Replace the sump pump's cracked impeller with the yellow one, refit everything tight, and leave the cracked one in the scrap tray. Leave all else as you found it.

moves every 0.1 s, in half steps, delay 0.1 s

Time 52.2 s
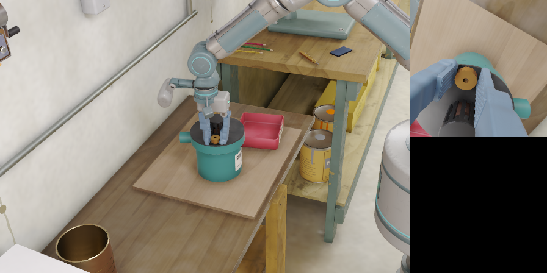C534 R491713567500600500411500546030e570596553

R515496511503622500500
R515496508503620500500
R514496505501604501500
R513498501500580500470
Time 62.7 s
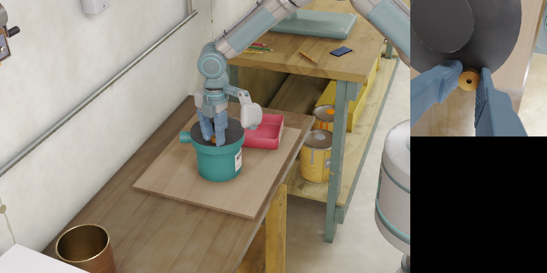C534 R497712564500600500590500456023e574592551

R502492513499390499500
R499492513499390499500
R498492511499388499500
R493492510499388499500
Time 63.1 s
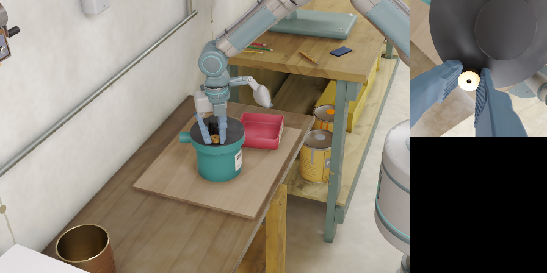C534 R497712566500600500594500534023e574592552

R492492509500392500500
R493490507500408500500
R493488505500428500500
R497488503500458500500
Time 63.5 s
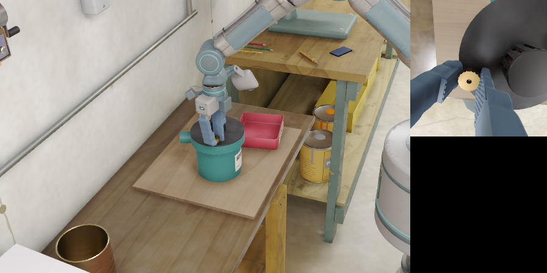C534 R496712568500600500549500587023e573593553

R499488501
hold
hold
R503492503500500500510
R504496504500500500506
